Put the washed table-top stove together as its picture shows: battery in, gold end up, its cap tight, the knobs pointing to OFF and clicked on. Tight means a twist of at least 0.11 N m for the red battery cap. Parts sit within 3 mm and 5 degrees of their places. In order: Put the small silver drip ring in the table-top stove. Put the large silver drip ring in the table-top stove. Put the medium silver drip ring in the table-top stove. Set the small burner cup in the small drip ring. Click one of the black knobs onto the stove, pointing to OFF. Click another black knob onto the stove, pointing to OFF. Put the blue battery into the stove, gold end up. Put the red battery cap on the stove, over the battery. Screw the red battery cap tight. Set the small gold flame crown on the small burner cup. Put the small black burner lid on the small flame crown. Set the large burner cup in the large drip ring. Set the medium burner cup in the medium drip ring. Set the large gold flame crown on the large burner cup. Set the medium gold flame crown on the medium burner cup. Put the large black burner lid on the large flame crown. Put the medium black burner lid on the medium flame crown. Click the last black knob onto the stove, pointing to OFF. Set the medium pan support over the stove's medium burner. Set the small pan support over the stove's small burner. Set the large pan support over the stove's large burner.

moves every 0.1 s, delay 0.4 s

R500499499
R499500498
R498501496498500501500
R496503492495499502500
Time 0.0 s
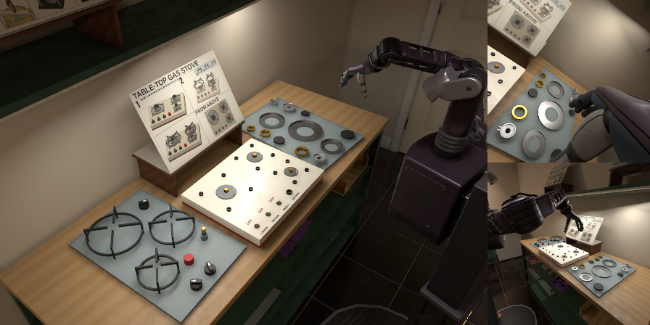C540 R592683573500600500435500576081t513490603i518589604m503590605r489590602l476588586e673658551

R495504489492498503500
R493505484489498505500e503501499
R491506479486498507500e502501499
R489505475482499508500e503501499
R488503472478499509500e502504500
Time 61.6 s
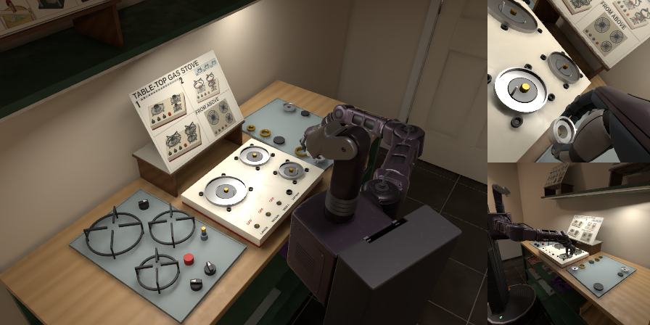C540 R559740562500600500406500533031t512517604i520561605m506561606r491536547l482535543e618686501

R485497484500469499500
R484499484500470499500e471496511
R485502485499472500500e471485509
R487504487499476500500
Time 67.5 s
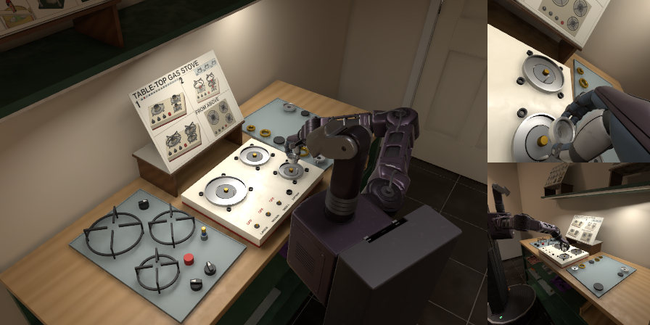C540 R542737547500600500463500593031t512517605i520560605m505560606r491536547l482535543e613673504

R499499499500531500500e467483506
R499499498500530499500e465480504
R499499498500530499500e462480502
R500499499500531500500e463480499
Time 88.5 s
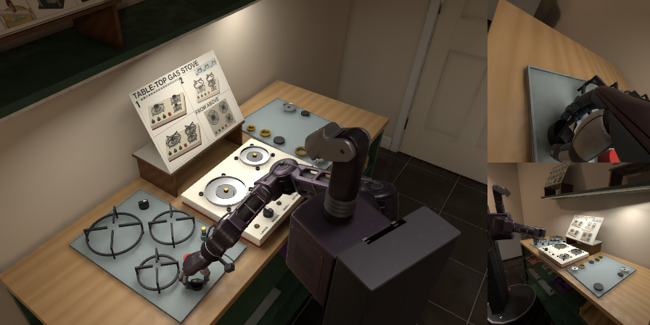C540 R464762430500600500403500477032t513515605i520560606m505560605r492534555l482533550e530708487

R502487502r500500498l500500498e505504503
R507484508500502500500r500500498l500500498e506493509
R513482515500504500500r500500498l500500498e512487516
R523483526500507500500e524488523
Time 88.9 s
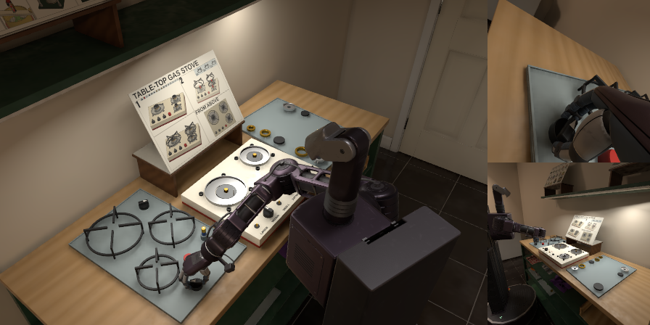C540 R464762430500600500403500477029t513519604i520560605m505560605r492534553l483533548e530708487

R532485536500509500500r499500498l500500498e535491527
R535487540500510500500e542491528
R536487541500510500500e545489526
R536488540500510499500e547487523
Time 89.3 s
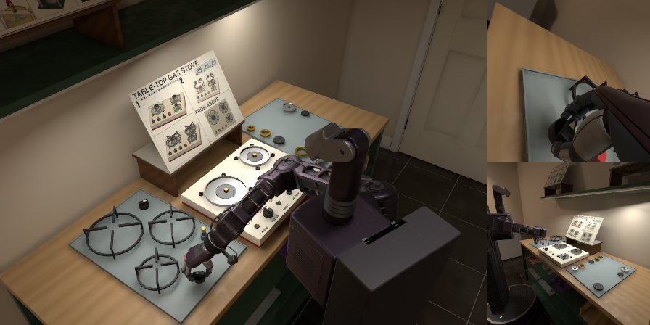C540 R467756434500600500402500480029t513518604i521560605m505560605r492534550l483533546e534706491

R536488540500511499500r500501499l500501499
R535488540500511499500
R535487541500510499500
R535487540501510499500
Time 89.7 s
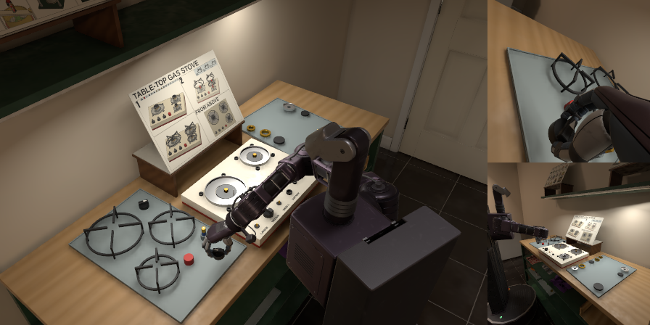C540 R481749451499600500400499495029t513518604i521560605m505560605r491534549l482533544e551702503

R535488540501510500500
R535490540500510500500
R535492541500511499500
R535495541500511499500
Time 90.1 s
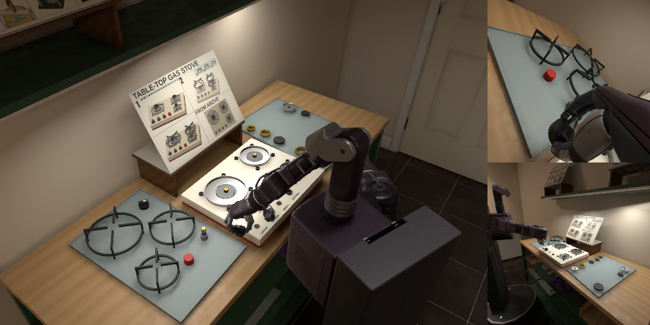C540 R497744469500600500401500511029t513518604i521560605m505560605r492534548l482534543e574696510

R534499539500510500500
R530506534501508500500
R524511528501507499500
R515513518500505499500
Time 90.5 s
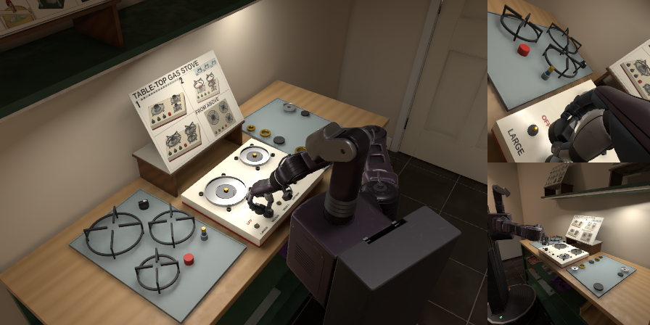C540 R513739488500600500404500526029t513518604i521560605m505560605r492535548l482534543e598692509

R507511508
R502507502
R500502500501501500500
hold
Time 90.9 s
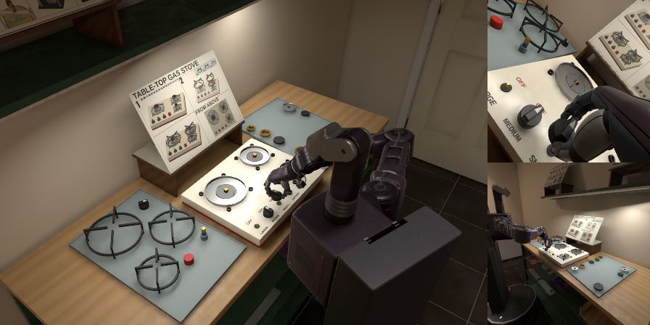C540 R526742503500600500408500539029t513518604i521560605m505560605r492535548l482534543e614691503

Rt503517496r500501499l500501500
hold
hold
hold
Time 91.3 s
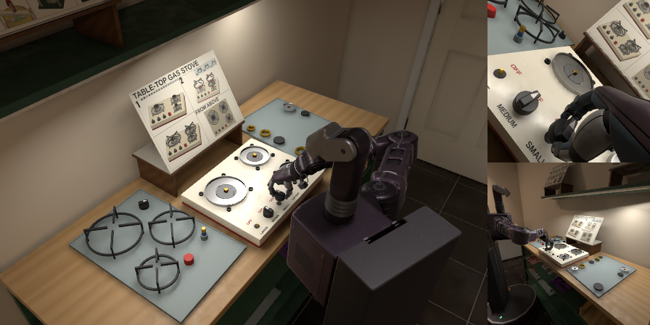C540 R528745506500600500409500541029t513518604i521560605m505560605r492535548l482534543e616692502

R498499498
hold
hold
hold
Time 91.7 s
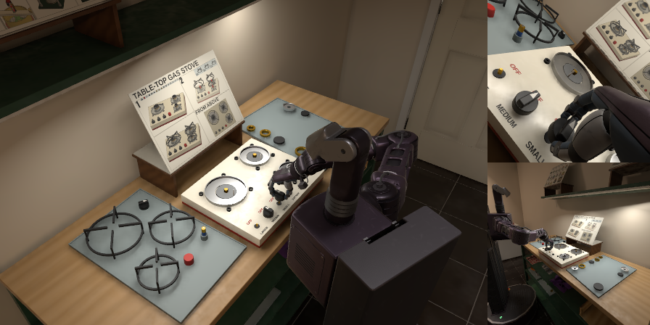C540 R528745506500600501409500541029t514518604i521560605m505559605r492535547l481535543e616692502

R499501500500499500500
R499503500500498500500t500517496i498490498r500501500
R500505500500498500500
R500506500
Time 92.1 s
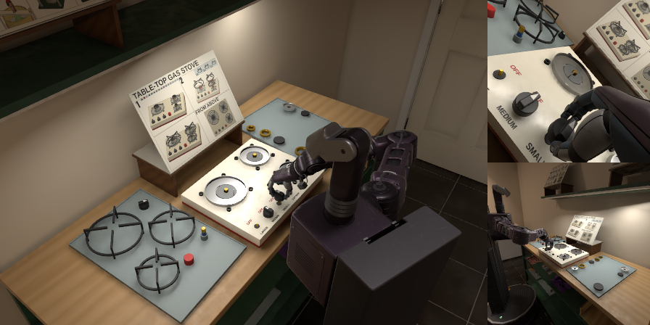C540 R528745506500600501409500541029t515518604i521560605m505559605r492535547l481535543e616692502

R499506499
R499505499
R499505499
R500505499
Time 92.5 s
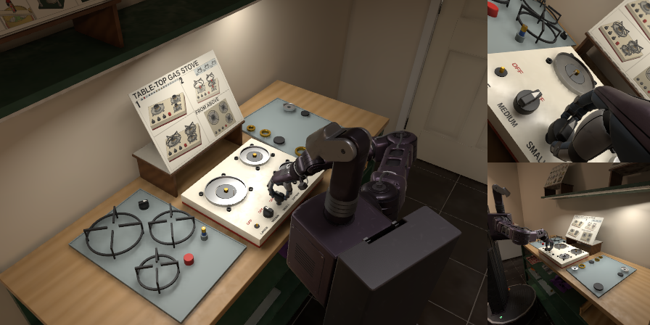C540 R528746506500600501408500539029t514518604i520560605m505559605r492536547l482535543e616692502

R500505499
R500505500
R499505500
R499505499
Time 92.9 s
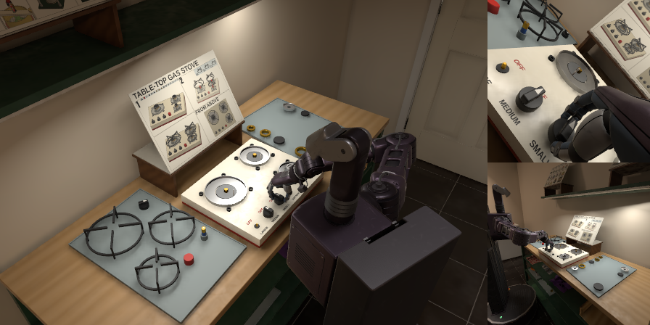C540 R528749506500600501408500539029t514518604i520560605m505559605r492536547l482535543e616693502

R500506499
R500506499
R499500500500500500500
hold
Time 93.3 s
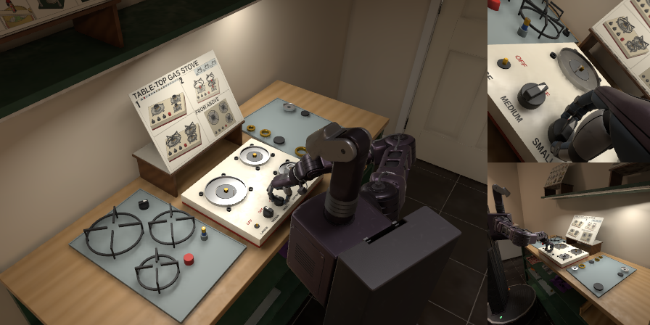C540 R528751506500600501408500539029t514518604i520559605m505559605r492536547l482535543e616694502

hold
R500500499t500518496i499492498
hold
hold
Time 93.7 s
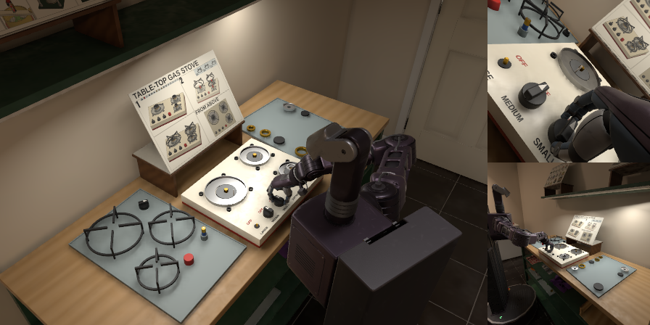C540 R528751506499600501408499539029t514517604i520559605m505559605r492536547l482535543e616695502

R500499499500500499500
hold
R499499499
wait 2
R500498499
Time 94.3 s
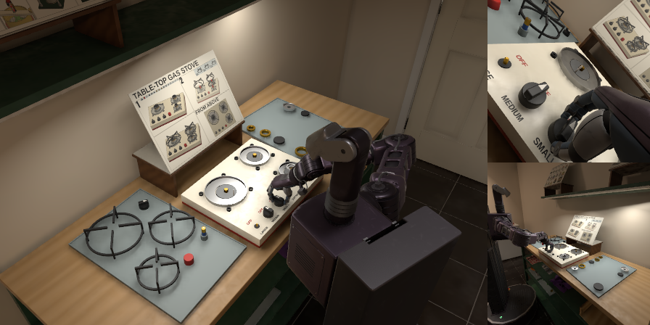C540 R528751506500600501408500539029t514518604i520560605m505559605r492536547l482535543e616695502

hold
R499498499
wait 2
Rt499509498i499495499m500496498
Rt500501500i500499500m500499500
Rt500498500i500502500m500502500
Rt500496500i500504500m500504500
R500499499t500494500i500507500m500508500r500500501l500500501
Rt499495500r500500503l500499503
Rt499497500m500504500r500499503l500499502
Rt499500500r500498505l501499504
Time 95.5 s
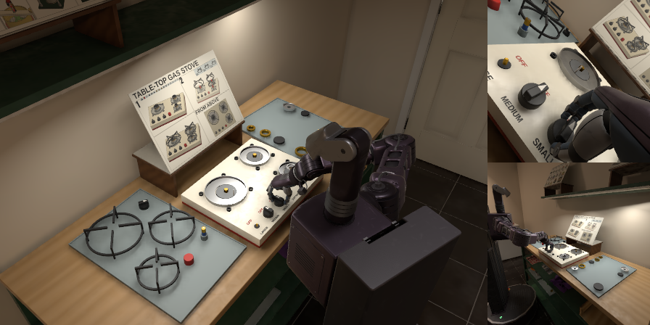C540 R528751506500600501408500539032t514516605i520560606m505560605r492536547l482535543e616695502

R500494499r500499503
R500484499r500500503l500500503
R499477500i499500500r500500502
R499475499
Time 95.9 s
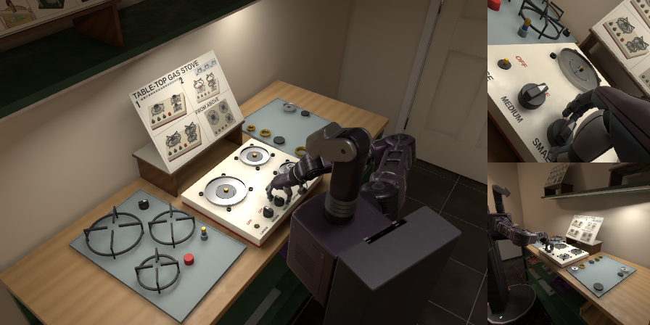C540 R528751506500600501408500539044t513511605i521567606m505567605r492536549l481534545e616694502

R499480499l501500501
R499490499r500499502l501499501
Rl501500501
Rl500500501
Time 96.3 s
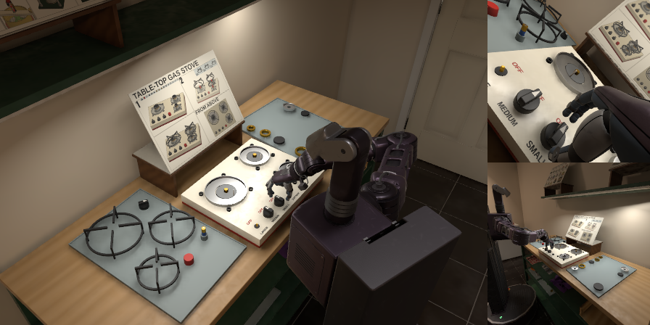C540 R528745506500600501408500539043t513511605i520567606m505567605r492535553l482533548e616692502

hold
Rt500499500i500501500m500499500
Rt500495501i499506501m499492498
Rt500487500i496514500m499476482
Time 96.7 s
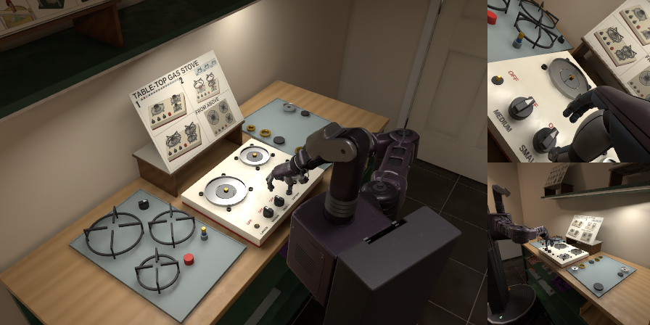C540 R528740506500600501408500539043t513511605i520567606m505567605r492534556l482533550e616690502

Rt500482499i495516499m500471466
Rt500483498i495515498m500480465
Ri496510498m501491477
Rm501499489
Rm500499494
Rm500500496
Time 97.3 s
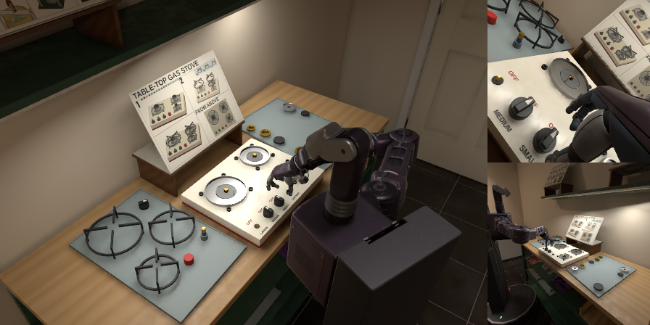C540 R528740506500600501408500539049t513501605i516579606m504545589r492534556l482533550e616690502

R494500497t500511501i500488501
R484500492500499500500
R470499486t500514501i500488501
R457499480500498500500t500511500i500488500e456503517
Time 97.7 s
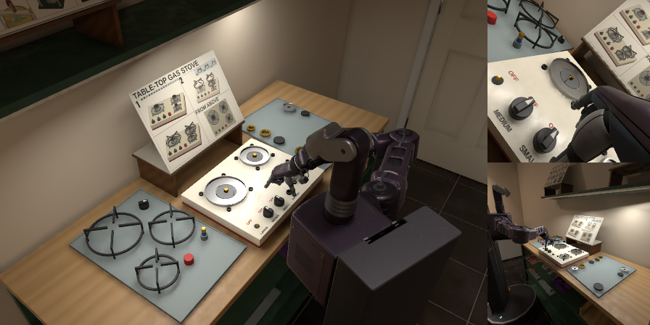C540 R528740506500600501408500539060t512490603i513589604m505537564r492534556l482533550e616690502

R451500476499497500500t500512500i500487500
R449500475t500512500i500489500
R450501476500498500500t500511500i500489500
R450502476500497500500t500509500i500495500
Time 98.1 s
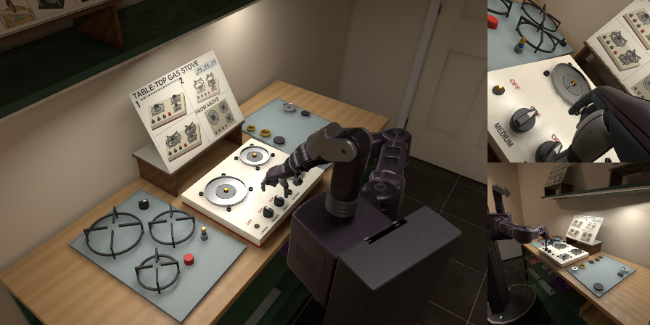C540 R521740503500600501407500538043t513501605i513577605m505537562r492534556l482533550e609691505

R450503475500497501500t500506500i500495500
R450504475501498501500t500502499i500494499r500500499e447505493
R450505475500498501500t500502500i500498500r500501500e448503489
R452506476500498500500t501506499i501493499m500500499r500500499l500500499
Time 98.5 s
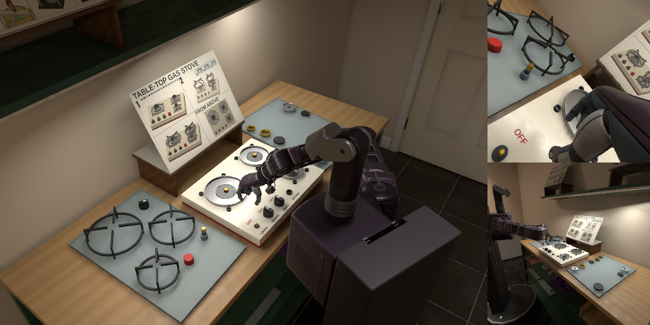C540 R499740493501600500406501535023t513514605i513563605m505537562r492534556l482533550e584694510

R462509481500498500500t500499500i500501500m500500501r500500501l500499500
R477512489t500499500m500500501
R490510495t499498500m500500501
hold
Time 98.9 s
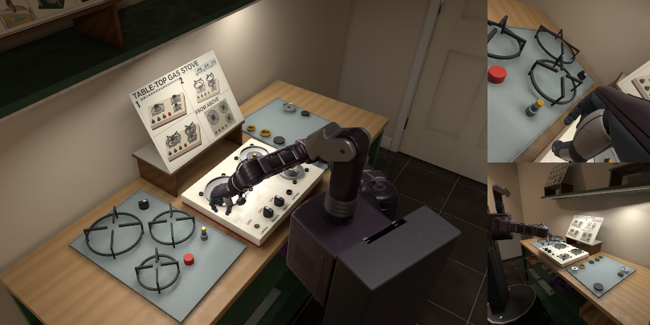C540 R477742482500600499405501531014t513520604i513557605m505537562r492534555l482533550e560696507

hold
Rr500500499
R500500499
R500504498501500501500
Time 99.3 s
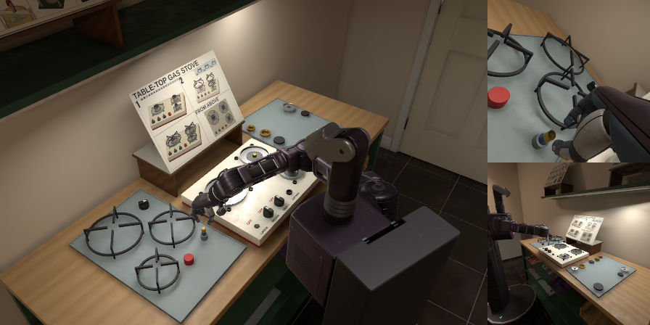C540 R466746476501600499404501529014t513520604i513557605m505537563r492534556l482532550e548699502

R500510497
R500513497
R500512498
R500510499t501504500i500496500
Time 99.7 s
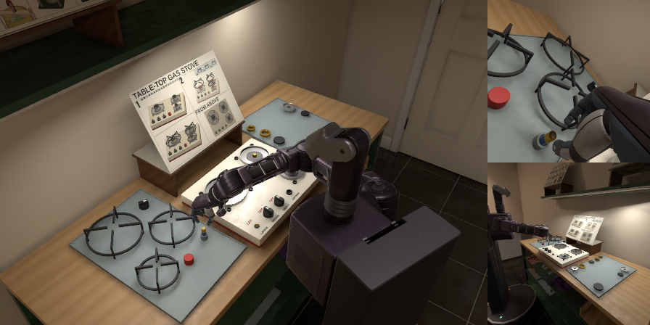C540 R466747476500600499404500529014t512521604i513558605m505537563r492534555l482532550e548699502

R500507499
R500504499t500504500
R500502499t500503500i500496500
R500501499t500503500i500496500
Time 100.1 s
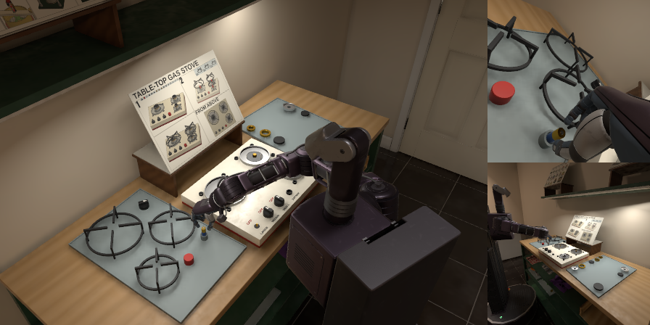C540 R466752476500600500404500529014t512521604i513558605m505537563r492534555l482532550e549703501

Ri500496500
Rt500503500i501496500
R500500499t499500500i500499500
Rt500504499i500496499m500500499
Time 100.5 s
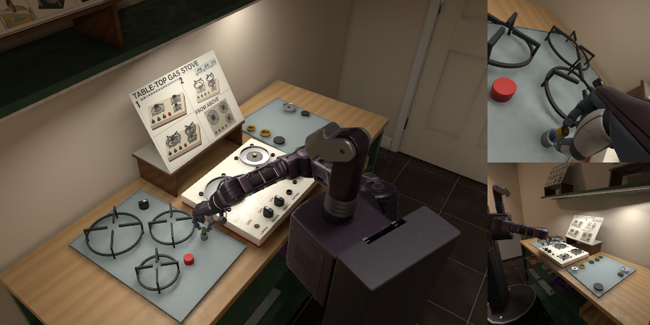C540 R466754476500600500404500529007t513525604i513553605m505536563r492534555l482532550e549704501

Rt501508498i501492497m500500497r500500498l501501498
Rt502511497i502489496
Rm500500497r500500497
Rt501511496i502489496m500500497l501500498
